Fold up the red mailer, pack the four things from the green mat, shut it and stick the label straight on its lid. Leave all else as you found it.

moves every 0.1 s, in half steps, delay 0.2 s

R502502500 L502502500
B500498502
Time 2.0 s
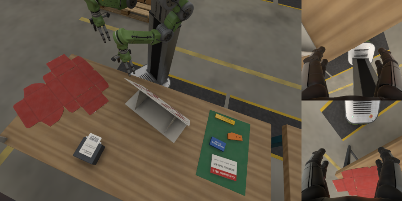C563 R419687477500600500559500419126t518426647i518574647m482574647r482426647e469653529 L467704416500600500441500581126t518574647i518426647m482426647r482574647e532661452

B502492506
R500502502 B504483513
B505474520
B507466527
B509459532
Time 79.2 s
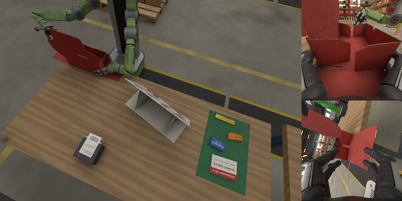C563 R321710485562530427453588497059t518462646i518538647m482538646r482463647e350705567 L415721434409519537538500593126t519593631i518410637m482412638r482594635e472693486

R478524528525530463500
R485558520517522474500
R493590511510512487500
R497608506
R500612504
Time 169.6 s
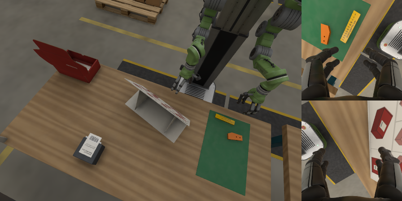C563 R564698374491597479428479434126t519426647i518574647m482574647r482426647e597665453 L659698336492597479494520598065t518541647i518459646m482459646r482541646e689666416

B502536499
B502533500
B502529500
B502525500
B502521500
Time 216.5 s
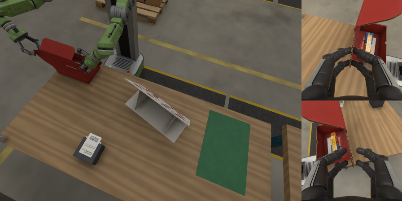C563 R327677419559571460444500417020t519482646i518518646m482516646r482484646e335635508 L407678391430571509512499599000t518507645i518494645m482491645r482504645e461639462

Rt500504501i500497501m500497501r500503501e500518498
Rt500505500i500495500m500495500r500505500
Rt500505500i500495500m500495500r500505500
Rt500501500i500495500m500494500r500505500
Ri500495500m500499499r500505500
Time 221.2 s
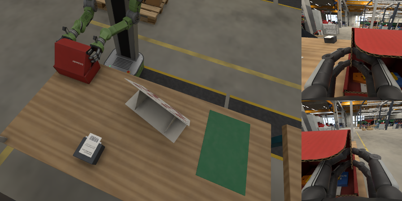C563 R350693442464505407407502536000t519493646i518506645m482507646r482494646e378694577 L405694422467506406405498533000t519505645i518493646m482492645r482505645e474693541

Rt500498500i500501500m500501500r500499500
Rt500498499i500501499m500501499r500499499 Li499533479r499469480
Rt500497499i500501499m500502499r500498499
Rt500492501i500508500m500509500r500490500
Rt500493501i500510501m500510500
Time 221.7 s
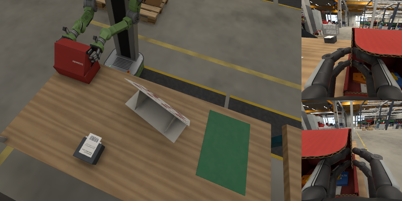C563 R350693441465505407407502535003t519490646i518509646m482510646r482492646e378694577 L405693422467506406405498533000t519505645i518493646m482492645r482505645e474692541

Ri500510501m500509500
Rt500498500i500504500m500503500
hold
Ri500499500m500498500
R504500515500500502500t500494500i500504500m500503500r500495500
R513500540502498502500
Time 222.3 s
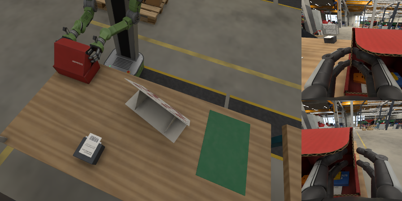C563 R350694441465505407406501535020t519483646i518519646m482520646r482482646e378695577 L405693422467506406406498533000t519506645i518493646m482492645r482505645e474692541

R516500552503498504500t500494500i500505500m500505500r500494500
R510496548507496507500t500492500i500509500m500509500r500491500
R494494534517496512500t500488500i500513500m500513500r500487500
R475490521530496516500t500484500i500517500m500517500r500483500
R462488511542496521500t500484500i500516500m500517500r500483500
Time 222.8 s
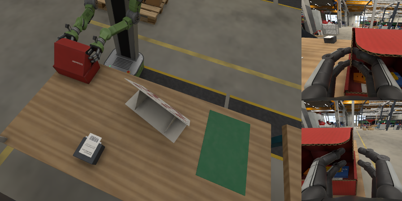C563 R353693450466507406406497534033t519475646i518524646m482524646r482476646e379693586 L405694422467506406406499533000t519506645i518493646m482492645r482505645e474692541

R459484509549494526500
R457484509553492527500
R457484507555490527500i500503500
R456480501556488523500
R453472490557484515500
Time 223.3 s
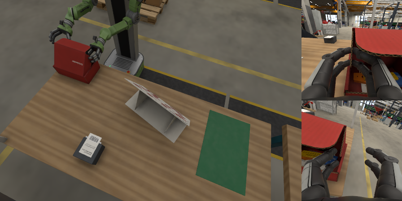C563 R344690454466535412408469523072t519456646i518544646m482544647r482456647e380684583 L405694422467506406406499533000t519506645i518493646m482492645r482505645e474692541

R455464474554478503500
R459456459552474490500
R465450453548470484500
R475450455546468484500
R492458463546464486500
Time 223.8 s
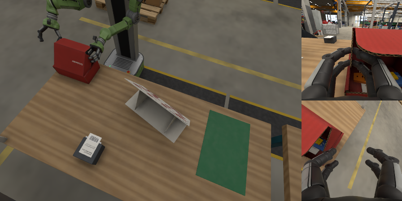C563 R332684449476570432410458488074t519455646i518545646m482545647r482455646e372673557 L405694422467506406406499533000t519506645i518493646m482492645r482505645e474692541

R515466474545462491500 Lt500478487i500533478m500533478
R536474482543458495500
R556482491540456499500
R563486496540454501500
R567488496540452503500e512432433
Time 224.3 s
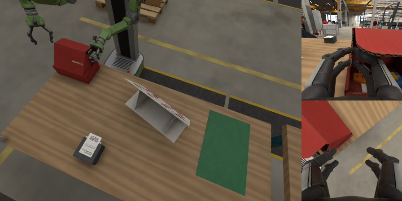C563 R333674441502593462418480446074t519455646i518545646m482545646r482455646e360648529 L404694422467506406406499533000t519506645i518493646m482492645r482505645e474692541

R567490496540452503500e517440430 Le498498498
R567490494538454503500e523438428 Le498502498
R569494492534458502500e528442435 Le498506498
R574502489528466501500e533456442
R572514487520476502500
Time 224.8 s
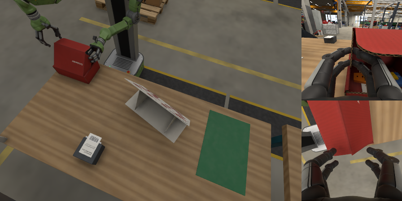C563 R351671440509600500449505414074t519455646i518545646m482545646r482455646e363631511 L405694422467506406406499533000t519506645i518493645m482492645r482505645e474692541

R564524484510488501500
R556530485500498500500t500505500i500495500m500495500r500505500
R548530486492500501500
R535528492485500504500t500505500i500495500m500495500r500505500
R518522498479500507500t500505500i500493500m500493500r500508500
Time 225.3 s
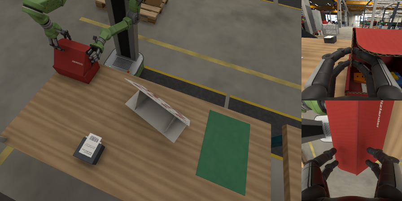C563 R368674436506598517466518408073t519456646i518545646m482545647r482455646e372626501 L405694422467506406406499533000t519506646i518493645m482492645r482505645e474693541

R505518505475500509500t500501500i500498500m500498500r500502500 Lt500487494i500520490m500520490r500482491
R501516508473500509500t500504500i500495500m500495500r500506500e509560541 Lt500499499i500502499m500502499r500498499
R499514506479500507500t500505499i500493499m500493499r500507499e506542537 Lt500501500i500499500m500499500r500501500
R498510504490500503500t500504500i500495500m500495500r500505500 Lt500501500i500499500m500499500r500501500
R498510502 Lt500501500i500498500m500499500r500501500
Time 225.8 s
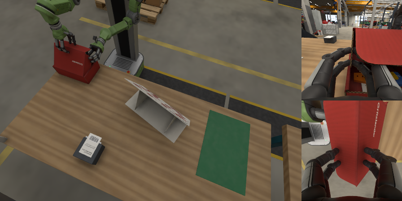C563 R373679435499600499465499406060t519462646i518538647m482538647r482462646e376641509 L405694422467506406406499533000t519507646i518493646m482492645r482505646e474693541

Ri500498500m500498500r500504500 Lt500502500i500498500m500498500r500502500
Rt500501500m500499500 Lt500509500i500491500m500491500r500510500
Ri500499500r500503500 Lt500511500r500512500
L504498515500502500500t500511500m500494501r500509501
Rt499500500 L515498538500504498500t499508500
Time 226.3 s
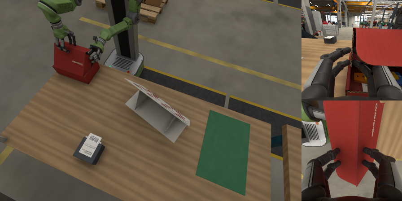C563 R373679435498600495465494406055t519464647i518536646m482536647r482462646e376643511 L405694422467505406406499533005t519511646i518489646m482488646r482510646e474693541

Ri500499500m500500499r500503501 L524496551503504494500i500499501r500501500
Ri500501500m500501500 L527494544505504491500
R500512504494500503500t500501500 L528494522508506481500
R499518506483500506500t501500500r500502500 L532490500514506467500t501499500
R501524508477500507500i500501500m500501500 L536484486519506456500t501497500
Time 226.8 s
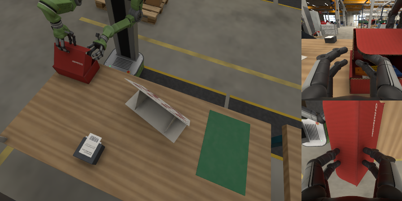C563 R373679435498600495466494406056t518463646i518536646m482536646r482461646e376643511 L409693429465507407407503536025t518523646i518482647m482482647r482518646e479691548

R501528510473500509500t500499500 L537480480522506448500t501495500
R503530510472500511500t500501500m500499500 L535482478525508447500t501496500
R503526510472500511500t500505499i500492499m500492499r500508499 L537486476527510445500
R503526510475500509500t500507499i500490499m500490499r500510499 L538486468529512447500
R503526512475500509500 L540488456534516454500
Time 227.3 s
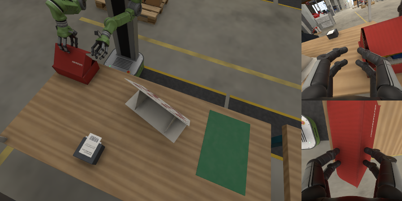C563 R373683436491597476467474409059t519463646i518538646m482538646r482462646e378657520 L419690426468535412416532543021t519520646i518482647m482482647r482518646e476679547

R501526512475500509500t500504500i500492499m500492499r500508500 L539490444541522463500e457464394
R503526512477500509500e503532529 L539492432545528475500e460462362
R503524510479500509500e504544547 L535492426548530484500e473446346
R501524508479500507500t500499500i500497500m500498500r500503500e503542545 L533492427546530486500e483428347
R501524510479500507500i500499500m500499500r500501500e501540544 L530492439540526487500e492424364
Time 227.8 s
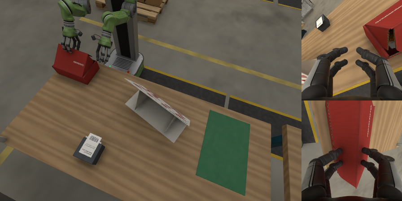C563 R374688438483588456469453417046t519470646i518532646m482531646r482468646e380672533 L429688414474570434441542568020t519518646i518482647m482482647r482518646e466671524

R501524508479500507500t500498500m500500501e501518526 L519492464525516493500e496450415
R501526508477500507500t500498500i500501500m500501500r500499500 L507498489
R501526510475500509500t500498501i500502501m500502501
R501528510477500509500t500498501r500499501
R501528508479500507500r500499501
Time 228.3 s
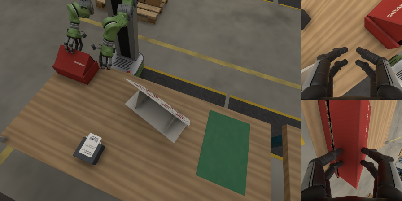C563 R374693439477577440473436428047t519469646i518532646m482531646r482468646e381681545 L435687401470587462458524587019t519518646i518482647m482482647r482518646e464658498

R499528506483500506500
R500520504489500505500
Re500514504 Le500496498
R498506500i500498500r500501500
Rm500499499
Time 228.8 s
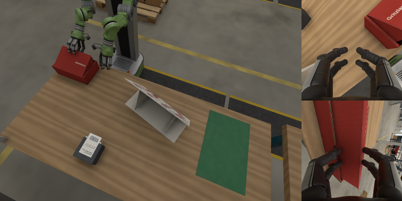C563 R375698440473565429477424439051t519467647i518534647m482534647r482466647e381687556 L434687401471587461458524587019t519518646i518482647m482482647r482518646e464658498

R498504500502500498500t500497500i500501499m500502499r500498500
R500502502515500494500t500496500i500503499m500504499r500497500
R500498502528502489500
R500496502532502488500i500502500m500502500
R502494502534502486500
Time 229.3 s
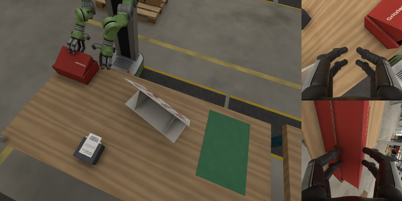C563 R375698441474568431476426437055t519465647i518536646m482536646r482465647e381687554 L434687401471587461457525587019t519518646i518482647m482482647r482518646e464658498

R501496504534502486500
R501502506529502490500m500499501
R503514508519502494500i500498501
R503526510m500497501
R503532510502500498500m500497500
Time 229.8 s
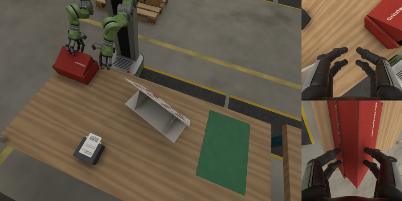C563 R375697442481586453468450420060t519463647i518539646m482539646r482463647e381678540 L434687401471587461457525587019t519518646i518482647m482482647r482518646e464658498

R501534510i500497500m500497500
R501532508
R501532506
R501532506m500497500
R501528506
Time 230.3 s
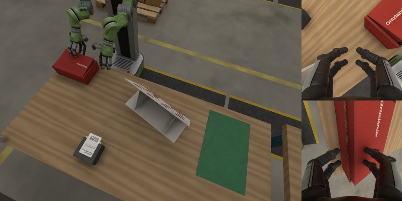C563 R376704444482588456467453418059t519463647i518538647m482538647r482463647e381680542 L434687401471587461457525587019t519518646i518482647m482482647r482518646e464658498

R500518504i500497499m500497499
Rm500496499
Ri500497499
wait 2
R503480510 L497504542505510489500t500502500i500498500m500498500r500501500
R506454517i500498500 L494506580511522475500
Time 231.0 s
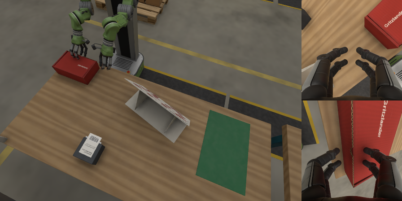C563 R376709444482588456467453418058t519463647i518537646m482537646r482463647e381682544 L434687401471587461457525587019t519518646i518482647m482482647r482518646e464658498

R506438519i500500501m500501500 L494508600512526469500
R500442520500502498500t500503500i500498501m500498501r500503500 L494508602512526469500r500501500
R464458530507510493500t500505500i500495501m500495501r500505500 L494512600514526469500
R425476539512520487500t500505500i500495500m500495500r500505500e476484495 L495512592514524471500
R404484543514526486500t500505500i500495500m500495500r500505500 L497510558510516481500
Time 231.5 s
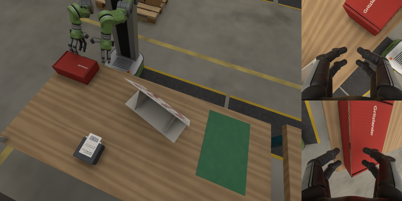C563 R377698448482588456466453418056t519463647i518535647m482535646r482463647e381678544 L434689419482594471477525594023t519520646i518481647m482480647r482519646e463657508

R400486544514528486500t500505500i500494500m500494500r500505500 L497504524
R402486544514528484500t500505500m500495500r500505500
R402486544514526484500t500505500i500494500m500495500r500506500
R404486547514526486500t500505500i500494500m500495500r500506500
R410486543512526487500t500505500i500494500m500495500r500506500
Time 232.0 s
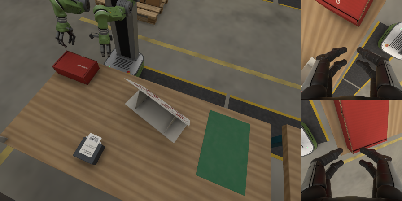C563 R355693459487594470444467424040t519472647i518527647m482527647r482470647e374673544 L433690432492597479491521597023t519520646i518480647m482480647r482520646e462659513

R442490529507516491500t500505500i500494500m500495500r500506500
Rt500505500i500494500m500495500r500506500
Rt500505500i500494500m500495500r500506500
Rt500505500i500494500m500495500r500506500
Rt500505500i500494500m500495500r500506500
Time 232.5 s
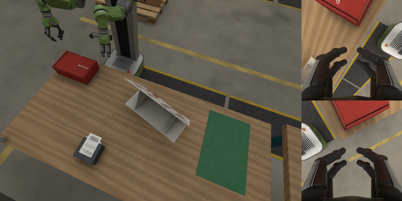C563 R337690467493597479430480432024t519479647i518519647m482520647r482479647e367666544 L433690432493597479491520597023t519520646i518480647m482480647r482520646e462659513

Rt500505500i500494500m500495500r500506500
R500502502t500505500i500494500m500495500r500506500
Rt500505500i500494500m500494500r500506500
Rt500505500i500494500m500494500r500506500
Rt500505500m500494500r500506500
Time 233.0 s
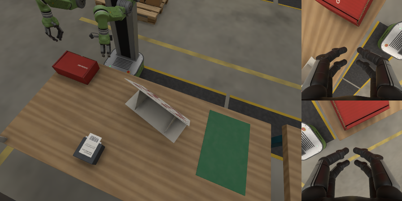C563 R338690467492597479430480432007t519487647i518511647m482513647r482487647e367666544 L433690432492597479491520598023t519520646i518480647m482480647r482520646e462659513

Rt500505500m500494500r500505500 B504502500
Rt500503499i500495498m500496498r500504498 B512507500
Rt500510495i500484492m500485492r500515492 B522513500
Rt500508496i500487494m500488494r500513494 B532518500
Rt500504498i500494497m500494498r500507498 B541522500
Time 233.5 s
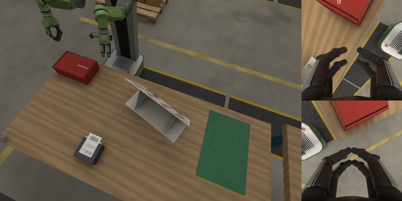C563 R338690466492597479430479432000t519493647i518506648m482507647r482493648e368666542 L433690431493597478491521597023t519520646i518480647m482480647r482520646e462659510

Rm500495498r500506498 B548526500
B552529499
Rr500506497 L502502500 B555531499
Rt500503498r500505497 B555531500
Ri500495497 B554530500
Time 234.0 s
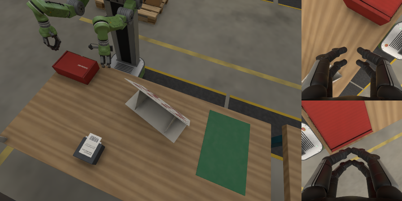C563 R341690441492597479430480432000t519493647i518505647m482506647r482494647e371666517 L437690405493597479491520598023t519520646i518480647m482480647r482520646e466659486

Ri500495498m500495498 B550528500
Ri500495498 B545525500
B538521500
Ri500495498r500505498 B529516500
Rm500496498 B520511500
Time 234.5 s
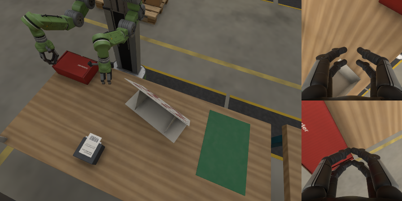C563 R346691410492598479430480432000t519493646i518505647m482506647r482494646e376666487 L442691374492598479491520598023t519520646i518480647m482480647r482520646e470659456

hold
Rt500503499
hold
hold
Ri500496498r500504498
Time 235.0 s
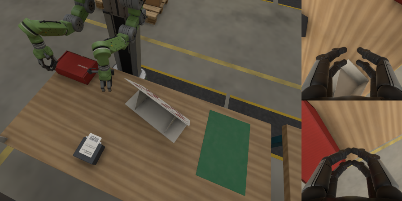C563 R348690400492598479430480432000t519493646i518505647m482506646r482494647e377666477 L443690364492598479491520598023t519520646i518480647m482480647r482520646e472659446

Rm500496498
Rt500503499
hold
hold
Rt500502498 L492506481476504501500
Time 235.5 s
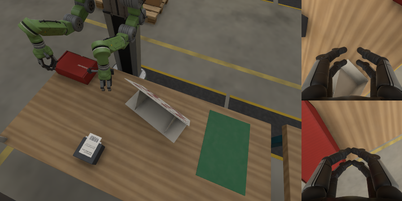C563 R347691400492597479430480432000t519493646i518505647m482506646r482494646e377666477 L443690364492597479491520598023t519520646i518480647m482480647r482520646e472659445

L483516458451508502500
L478520447441508501500
L479518445439508501500
Rm500497498 L479518445437510500500
L481520445436510500500
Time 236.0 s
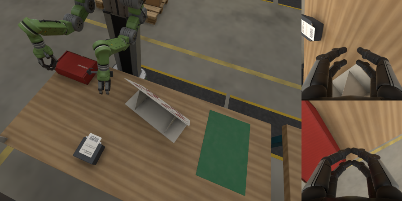C563 R347690400492597479430480432000t519492646i518505646m482506646r482494646e377666477 L440692357490589455495545589024t519520646i518480647m482480647r482520646e472669450

L481520445435510502500
L481520445435510502500
L481520445435510502500
L481520445437510500500
L482518449441508501500
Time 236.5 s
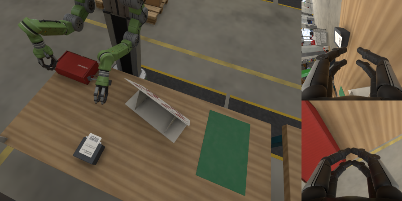C563 R347690400492597479430480432000t519492646i518505646m482507646r482494646e377666477 L435696340484553417500584554024t519520646i518480647m482480647r482520646e476683460

L484518454447508502500
L486514466460508501500
L490510485478506501500
Rr500503498 L496504498492502501500
hold
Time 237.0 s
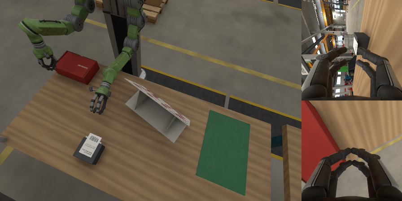C563 R347690400492597479430480432000t519492646i518505646m482507646r482494646e377666477 L430699327478510403502599510024t519520646i518480647m482480647r482520646e475693458

hold
L506508470e490484471
L510518437500498500500
L514520421
L513526423500498500500
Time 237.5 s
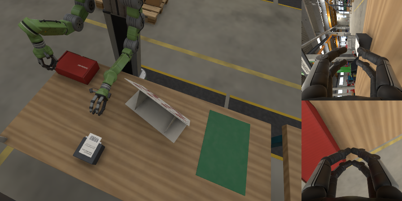C563 R347690400492597479430480432000t519492646i518505646m482507646r482494646e377666477 L430699325477507403501600507024t519520646i518480647m482480647r482520646e474693456

L513522423500498500500
L513520429
L508512455
L502508484502498500500
Ri500497498 L500506500
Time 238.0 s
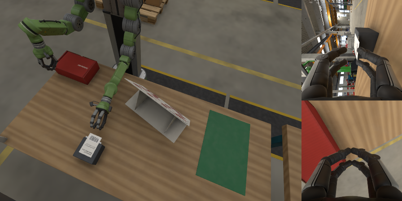C563 R347690400492597479430480432000t519492646i518505646m482507646r482494646e377666477 L433704304478506403501600506024t519520646i518480647m482480647r482520646e470691438

hold
L500504500
Rt500497501i500502501m500503501r500497501 L500516498
Rt500499501m500501501r500499501 L501526494498498500500
Rm500500501 L501526494
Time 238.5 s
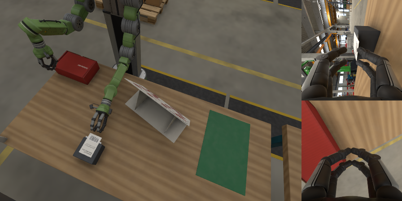C563 R347690400492597479430480432000t519492645i518505646m482507646r482494646e377666477 L433705302479507403501600507024t519520646i518480647m482480647r482520646e469690436

Rt500502500i500500501r500501500 L497516492
Rt500503500i500499500m500498500r500502500 L496512485500500500500
Rm500498500 L495506475
Rt500503498i500493496m500494497r500506497 L496506469
Rt500512493i500478488m500480489r500520489 L494506467
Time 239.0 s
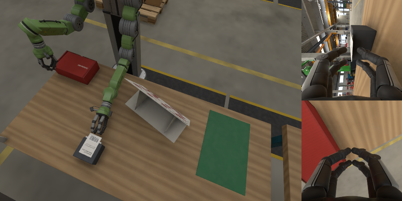C563 R347690400492597479430480432000t519492646i518507647m482508647r482493647e377666477 L433710299480507402502600507024t519520646i518480647m482480647r482520646e468690433

Rt500521487i500467478m500468479r500531479 L495506475
Rt500515492i500476486m500476486r500523486 L497504488
Rt500508496i500486493m500487493r500513493
Rt500500499i500497499m500497499r500503499
Rt500499499i500498499m500499499r500501499 Lt500496500i500506500m500505500r500496500
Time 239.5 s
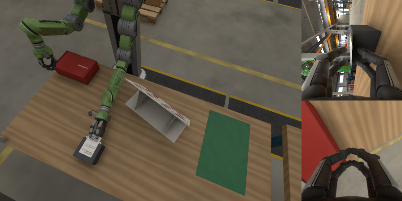C563 R347690400492597479430480432000t519494645i518504645m482505645r482495645e377666477 L431710293480507402501600507024t519520646i518480647m482480647r482520646e466686425

Ri500499499
Lt500496500i500506500m500505500r500496500
Ri500498499 Lt500496500i500506499m500505500r500495500
Lt500496500i500506499m500505500
Lt500496500i500506500m500505500r500495500
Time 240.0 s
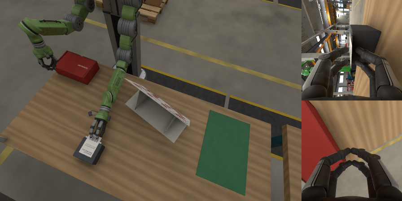C563 R347690400492597479430480432000t519491645i518505646m482507646r482493645e377666477 L431710293480507402501600507015t519516646i518486647m482484647r482517646e466686425

Lt500496500i500505500m500505500r500495500
Lt500496500i500505500m500505500r500495500
Ri500497499 Lt500496500i500499500m500505500r500495500
Rt500502500 Lt500496500m500505499r500495500
Lt500496500m500501499r500495500
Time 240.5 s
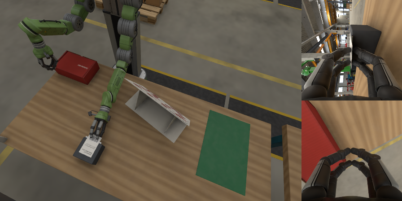C563 R347690400492597479430480432000t519491645i518505646m482507646r482493645e377666477 L431710293480507402501600507002t519510646i518492647m482491647r482510647e466686425

Lt499500500i500504499m500504498r500498499
Rm500497499 Lt499496498i500511496m500510496r500493496
Rr500503499 Lt500492495i500518492m500518492r500486492
Lt500488494i500521489m500522489r500481490
Rt500502499 Li500519490r500481490
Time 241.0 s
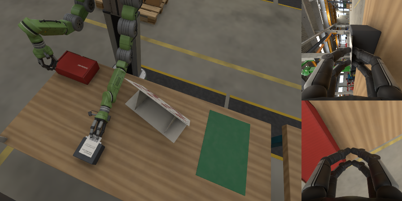C563 R347690400492597479430480432000t519491646i518505646m482507646r482493645e377666477 L431710293480507402501600507000t518506646i518492647m482492647r482506647e466686425

Lt500490495m500519490
Lm500519490
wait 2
Ri500496499 L503500506
L505496509
Rt500503500 L506494513
L508490517
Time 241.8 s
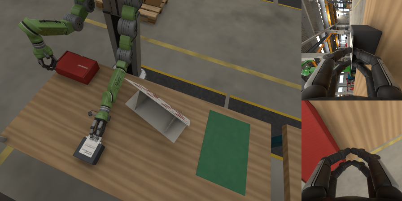C563 R347690400492597479430480432000t519491645i518505646m482507646r482493645e377666477 L431710293480507402501600507000t518506646i518494646m482494646r482505646e466686425

Rm500496499 L507484521
L507476521
Rr500504499 L507478521
L507478521
L507476523
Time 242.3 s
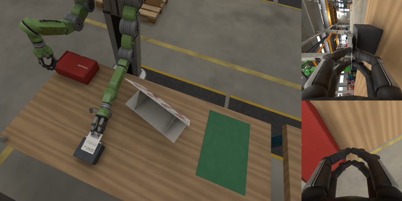C563 R347690400492597479430480432000t519492646i518505646m482506646r482493646e377665477 L433706297480506402501600506000t518505645i518494646m482494646r482505646e468689430

L509472523
L509472523
L509474521
Rt500502498 L509470523
L511464528
